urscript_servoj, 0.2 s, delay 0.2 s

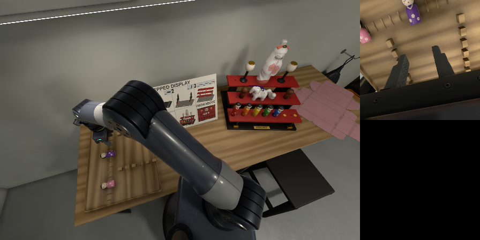R joints -67 58 61 3 60 137, 279 535 178, -3 3 -100, 95 31 -2, 42. Torso joints 573. Base. Head 6 57. Camera 10 163 825, 54 6 -84, 10 -99 0
servoj([-1.1654, 1.0046, 1.0633, 0.0465, 1.0535, 2.3944])
rq_move(157)
set_torso([0.573])
set_base([0.000, 0.000, 0.0000])
set_head([0.1050, 0.9953])

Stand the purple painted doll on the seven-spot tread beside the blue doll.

servoj([-1.2490, 1.2371, 0.7966, 0.0038, 1.1082, 2.4556])
set_base([0.000, 0.000, 0.0001])
